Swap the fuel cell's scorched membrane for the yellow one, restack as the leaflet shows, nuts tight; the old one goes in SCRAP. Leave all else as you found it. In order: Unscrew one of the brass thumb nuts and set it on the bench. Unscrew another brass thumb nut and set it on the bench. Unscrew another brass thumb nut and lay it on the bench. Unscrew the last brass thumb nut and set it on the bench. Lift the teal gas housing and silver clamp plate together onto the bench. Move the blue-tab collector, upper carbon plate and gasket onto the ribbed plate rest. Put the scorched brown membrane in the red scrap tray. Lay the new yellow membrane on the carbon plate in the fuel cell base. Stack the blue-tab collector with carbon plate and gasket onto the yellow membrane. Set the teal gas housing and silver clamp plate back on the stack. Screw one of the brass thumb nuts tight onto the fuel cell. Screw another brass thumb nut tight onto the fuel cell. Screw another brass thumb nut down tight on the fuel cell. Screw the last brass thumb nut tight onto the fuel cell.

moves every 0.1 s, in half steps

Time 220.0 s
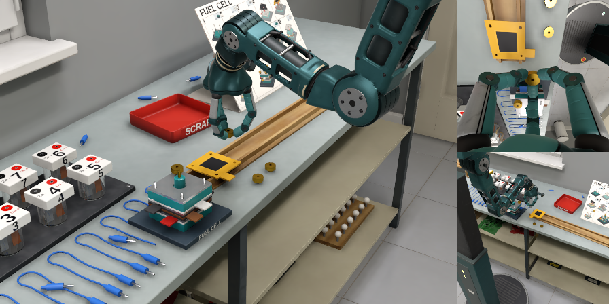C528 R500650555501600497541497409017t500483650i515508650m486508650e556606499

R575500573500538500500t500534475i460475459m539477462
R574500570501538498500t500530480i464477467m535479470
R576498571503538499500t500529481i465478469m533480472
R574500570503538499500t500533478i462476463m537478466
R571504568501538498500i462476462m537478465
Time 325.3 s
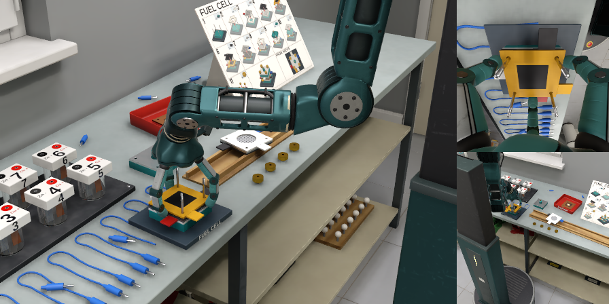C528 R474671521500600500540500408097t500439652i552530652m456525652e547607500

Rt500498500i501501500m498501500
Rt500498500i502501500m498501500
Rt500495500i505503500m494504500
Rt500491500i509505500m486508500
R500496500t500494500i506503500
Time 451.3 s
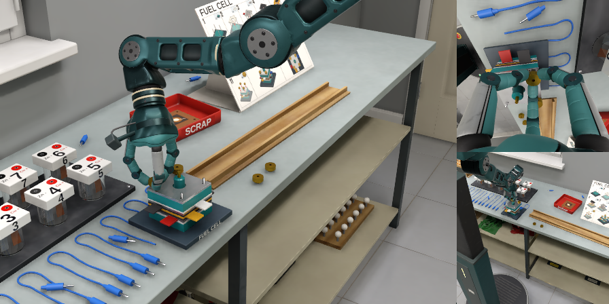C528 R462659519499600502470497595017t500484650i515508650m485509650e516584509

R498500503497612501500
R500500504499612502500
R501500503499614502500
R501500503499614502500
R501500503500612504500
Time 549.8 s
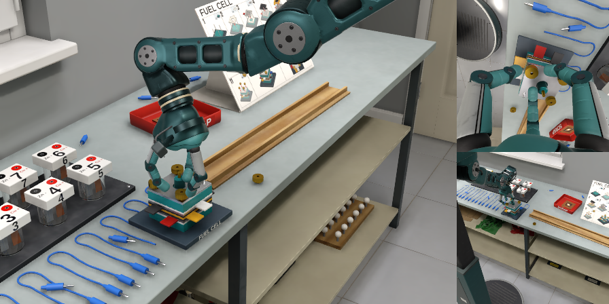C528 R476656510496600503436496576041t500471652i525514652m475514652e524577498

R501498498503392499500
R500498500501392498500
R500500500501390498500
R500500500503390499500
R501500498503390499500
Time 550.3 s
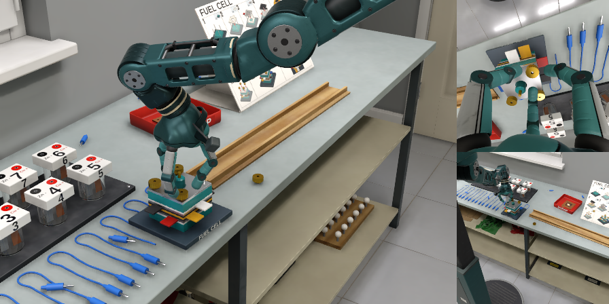C528 R476655510495600499404495473041t500471652i525514652m475514652e523578490

R501500498501390498500
R500500500501390498500
R500502500501392498500
R503502499501392498500
R503500499501390498500
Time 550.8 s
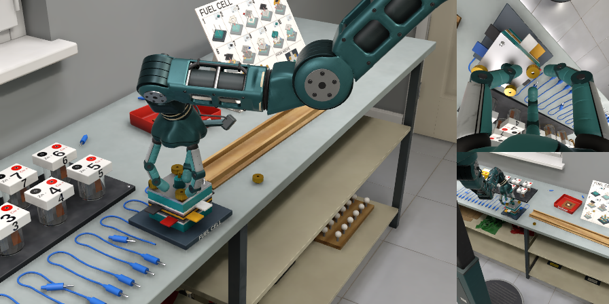C528 R476655509499600497475497403041t500471652i525514652m475514652e537592483

R500500500500390500500
R502500501500390500500
R503500499500392500500
R502500501499394502500
R499500502501408503500
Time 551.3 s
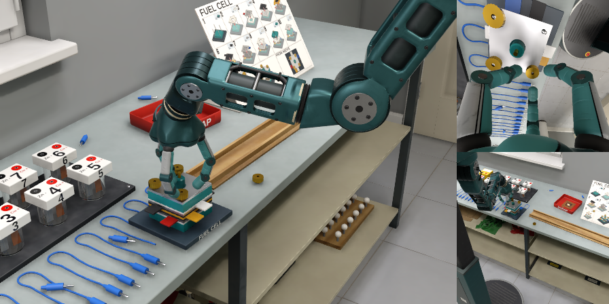C528 R476655509503600497570496429041t500471652i525514652m475514652e551601483

R499500502501432503500
R500500500500462500500
hold
R502502501500498500500
hold
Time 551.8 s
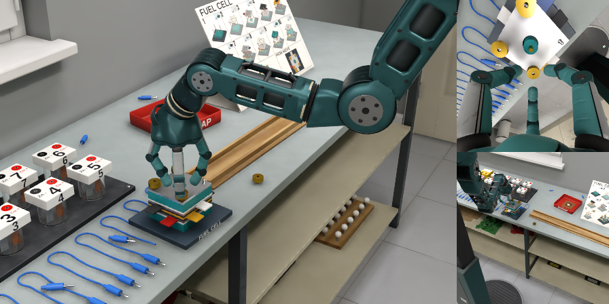C528 R476655509502600499590497456041t500471652i525514652m475514652e554602484

hold
R500516500t500502500i498499500m501499500
R501530498t500508500i493496500m506496500
R501522498t500511500i490494500m509495500
R500508500500506500500t500510500i491495500m509495500
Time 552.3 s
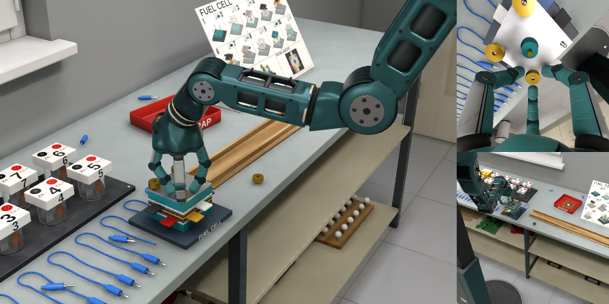C528 R476659509502600499590497455029t500478652i520511652m480512652e554602484

R500500500500526500500t500503499i495497498m505497498
R500500500500552500500t500508496i489494494m510494495
R500500500500576500500t500513493i483490489m516491490
R500498500500594500500t500514493
R498498499500604500500m516490491
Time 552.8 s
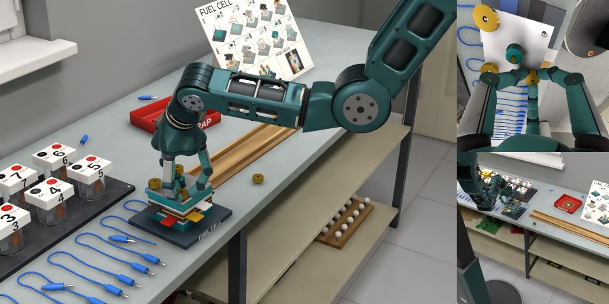C528 R476660509501600497553497415019t500482652i514508651m484509651e549600482

R497498501500606500500t500516492i484490490m518489489
R498498499500606500500
R498498499500604500500
R498498499500604500500m518489489
R498498499499606502500
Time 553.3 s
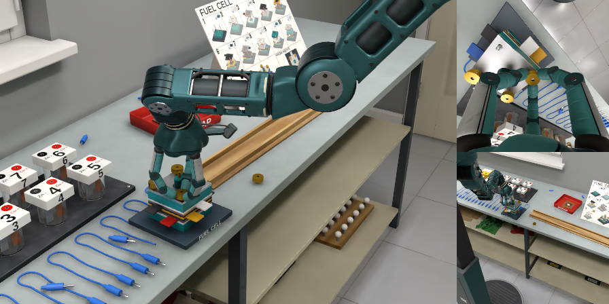C528 R476660509498600498458497409019t500482651i515509651m484509651e534590483

R498498499498604503500
R500498500498604503500
R500498500498606503500
R500498500495606504500
R498498499493604503500
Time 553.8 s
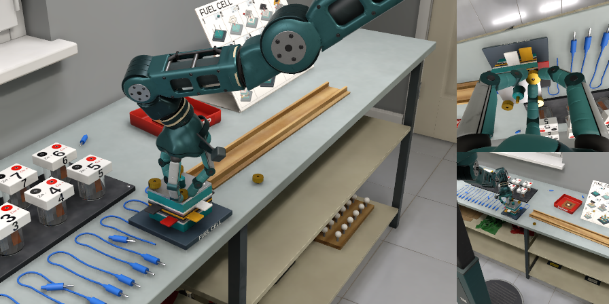C528 R476660509493600502401494484019t500483651i516509651m485509650e522577491

R498498499493602503500t500514493i482489490m516490491
R498498499496588502500
R498500499496568502500
R499500502494540501500i483489490m517489489
R499500502
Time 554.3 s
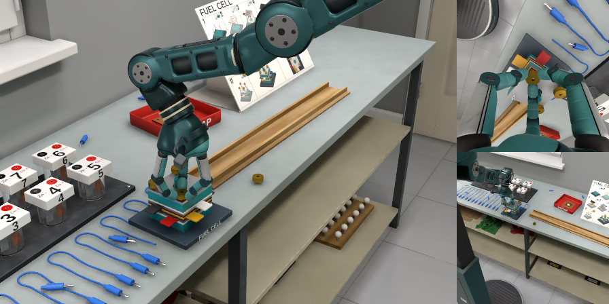C528 R476659509494600503414493551019t500483651i515509651m484509651e522574497

hold
hold
R500502500502502501500t500520489i478486485m522486485
R500504500502504501500t500532477i463478467m536478467
R500504500500514500500t500540467i456474451m544474451
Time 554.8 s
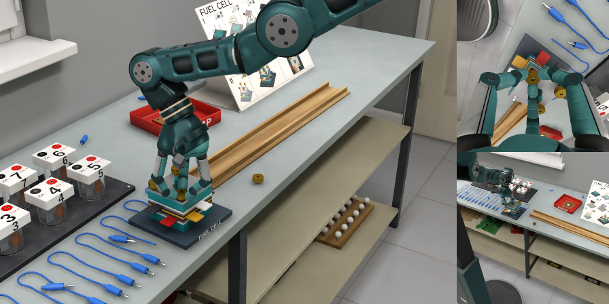C528 R476660509494600503415493552018t500483651i515509651m485509650e522574497

R499502502498526499500i456474450m544474450
R499502502497534501500i456474450m544474450
R499502502497536501500i456474450
R499502502498536499500i456474451m544474451
R499502502498534499500
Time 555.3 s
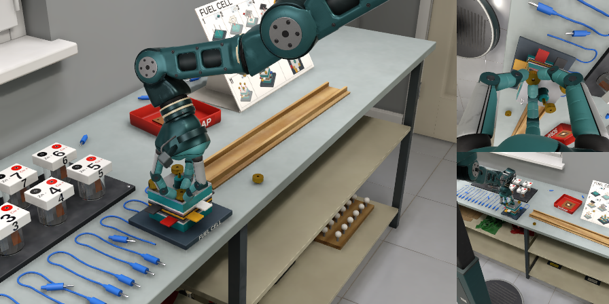C528 R476660509495600503430494572017t500484650i515508650m485509650e524576499

R499500502500522500500
hold
R499502502499504502500
hold
hold
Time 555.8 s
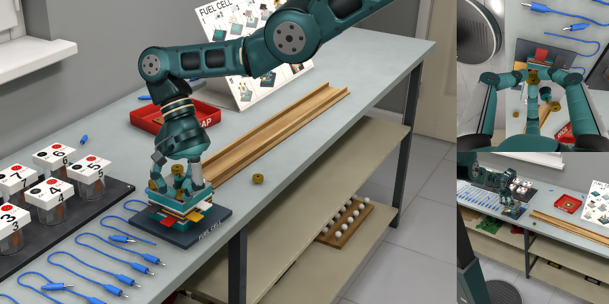C528 R476660509495600503440495580017t500484650i515508650m485509650e526578499

R499502502500518500500
R499502502500530500500
R499500502500522500500
hold
hold
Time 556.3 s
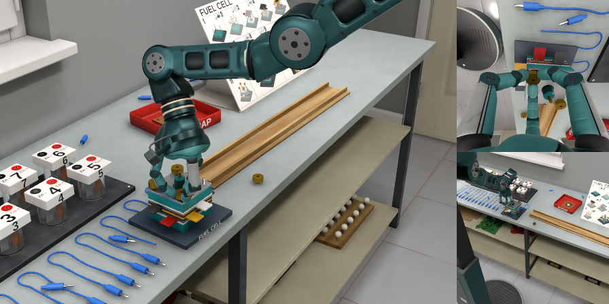C528 R476660509496600504451495587017t500484650i515508650m485509650e528580499

R499502502498516499500
R499502502498528499500
R499500502500522500500
hold
hold
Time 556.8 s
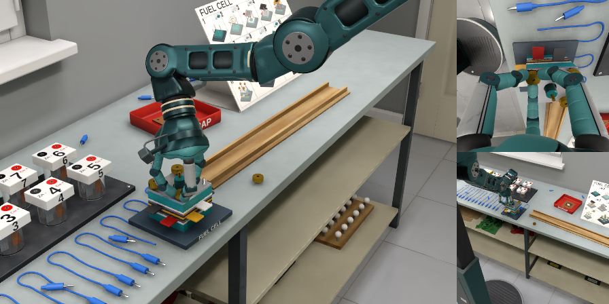C528 R476660509497600504463495593017t500484650i515508650m485509650e529582499

R499502502498516499500
R499502502498528499500
R499500502500522500500
hold
hold
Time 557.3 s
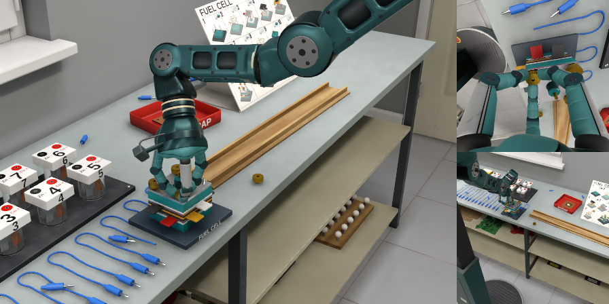C528 R476660509498600504475496597017t500484650i515508650m485509650e531584499

R499502502500516500500
R499502502498528499500
R501500503497522501500
hold
hold
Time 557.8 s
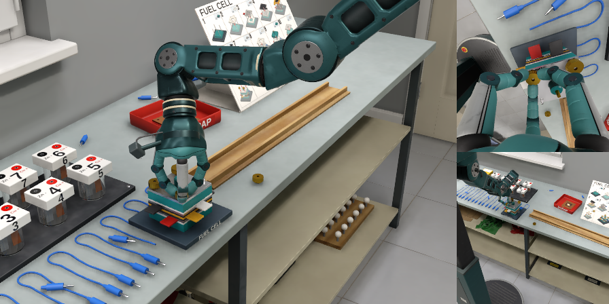C528 R476660509498600503488497599017t500484650i515508650m485509650e533586499

Rt500531478i463477466m537478466
Rt500512495i485491492m515491492
Rt500499500i500500501m500500501
R500500500t500499500i501500500m499500500
R500490500501496498500t500499499i501501499m499501499
R500478500501486498500t500499499i501501499m499501499
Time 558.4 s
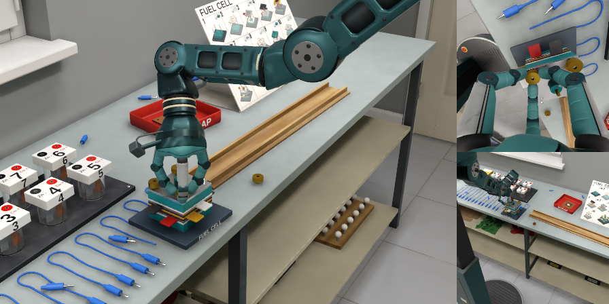C528 R476659509498600503487497599023t500480651i517510651m483510651e533586499

R498476499500466500500t500495500i505503500m495503500
R501484498500444500500t500493501i507504501m493504501
R501492498501420498500t500493502m494504502
R500498500503402499500i504502501
R500500500502396501500t500497501m498501501
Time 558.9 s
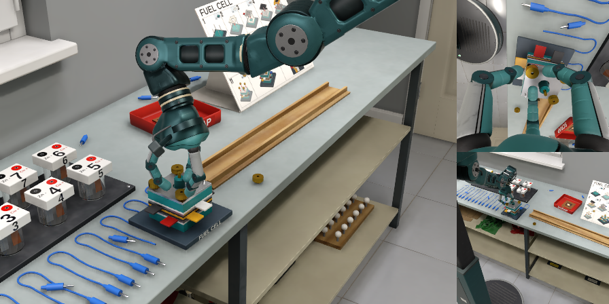C528 R476655510496600503433495574038t500473652i523513652m477513652e525578498

R501500498501396498500
R501498498501396498500m499501500
R499498497501394498500
R501500498503396499500
R500500500503394499500
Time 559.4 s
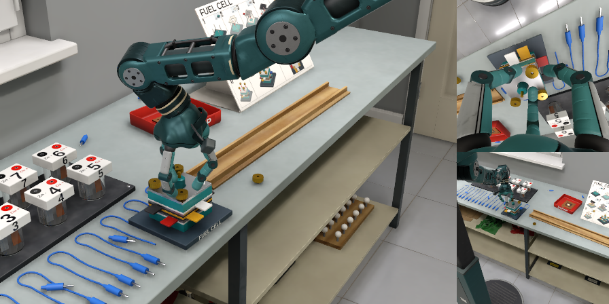C528 R476655509495600500401495484040t500471652i524514652m475514652e522577491

R500500500501394498500
R500500500501394498500
R502502501501396498500
R502500501501396498500
R501500498501396498500
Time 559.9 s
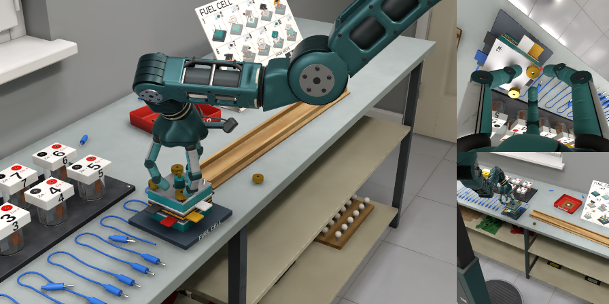C528 R476655509498600497460497408040t500471652i524514652m475514652e534590484

R501500498500394500500
R501500498500394500500
R502502501500396500500
R502502501500396500500
R502500501499398502500
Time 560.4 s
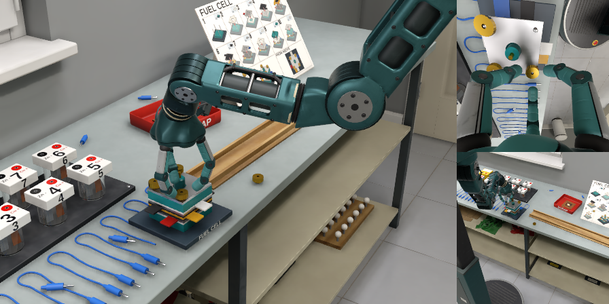C528 R476655509502600497556496417040t500471652i524514652m475514652e549600482

R502500501501412503500
R501500503502434501500
R499500502500462500500
hold
hold
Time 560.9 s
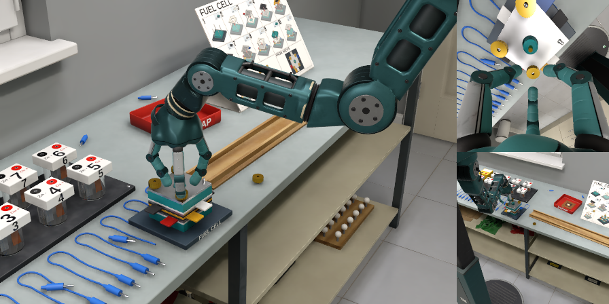C528 R476655509502600499590497456040t500471652i524514652m475514652e554602484

hold
R502516501t500503500i498499500m502499500
R502530501t500508500i493496500m507496500
R500524500t500512500i490494500m510494500
R500508500500506500500t500505500i496498500m505497500
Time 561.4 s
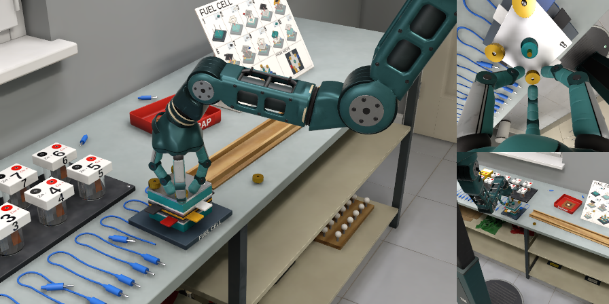C528 R476659509503600498589497455032t500476653i521512652m479512652e554602484

R500500500500526500500t500505498i493496497m506496497
R500500500500552500500t500511495i487492493m513492493
R501500498500578500500t500517492i480488488m520488488
R500498500500594500500t500514493i484491491m517490491
R498498499501602498500t500511495i488493494m513493494
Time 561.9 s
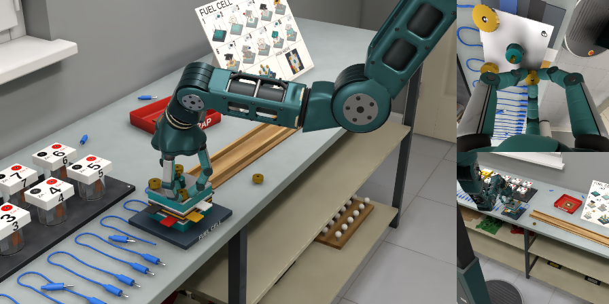C528 R476660509501600497553497415019t500482652i515509651m484509651e549600482

R498498499501604498500t500513494i486492492m515491492
R497498501502606501500t500514493i485491491m517490490
R498498499502606501500t500516492i482489489m519489488
R498498499499604502500
R498500499499604502500m519489489
